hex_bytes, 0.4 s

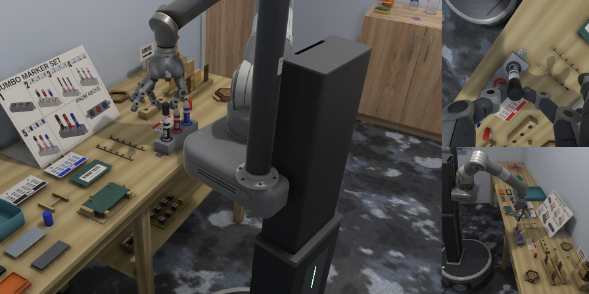R -158 731 1374, -4 100 0, -99 -4 -12, 19, tips 0 -22 176, 30 103 173, 0 20 178, -30 111 168. Camera 1717, 2 55 84, 100 -4 0

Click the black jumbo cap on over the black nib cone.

80B7FA926800800800F89800800800800800800800800800800800800
